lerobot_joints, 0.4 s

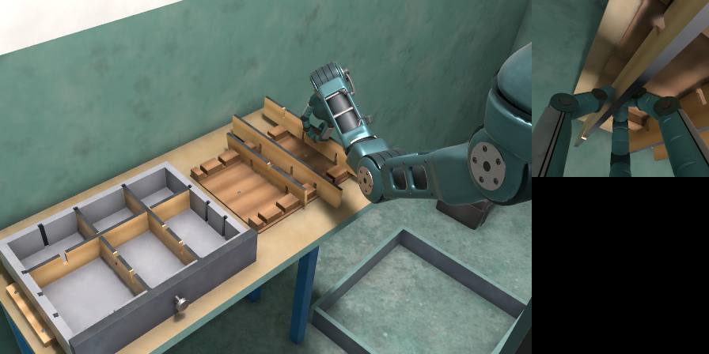R joints 54 41 68 -31 -77 -105, 403 -517 60, 28 -19 -94, 55 83 0, 2, tips 0 -15 153, 5 3 151, -5 3 151. Torso joints 654. Base. Camera 273 624 895, 16 -74 -65, -97 -25 5
{"j1.pos": 54.4, "j2.pos": 40.9, "j3.pos": 67.7, "j4.pos": -31.3, "j5.pos": -77.3, "j6.pos": -105.4, "grip.pos": 1, "thumb_x.pos": 0.0, "thumb_y.pos": -15.2, "thumb_z.pos": 153.3, "index_x.pos": 5.4, "index_y.pos": 3.1, "index_z.pos": 150.7, "middle_x.pos": -5.2, "middle_y.pos": 3.0, "middle_z.pos": 151.4, "t1.pos": 653.8, "forward.pos": 0.0, "left.pos": 0.0, "turn_left.pos": 0.0}

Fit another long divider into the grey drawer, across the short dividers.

{"j1.pos": 54.3, "j2.pos": 43.2, "j3.pos": 73.3, "j4.pos": -30.7, "j5.pos": -84.1, "j6.pos": -109.4, "grip.pos": 22, "thumb_x.pos": 0.0, "thumb_y.pos": 16.2, "thumb_z.pos": 133.5, "index_x.pos": -24.4, "index_y.pos": -14.2, "index_z.pos": 123.3, "middle_x.pos": 24.8, "middle_y.pos": -14.0, "middle_z.pos": 122.5, "t1.pos": 653.9, "forward.pos": 0.0, "left.pos": 0.0, "turn_left.pos": 0.0}
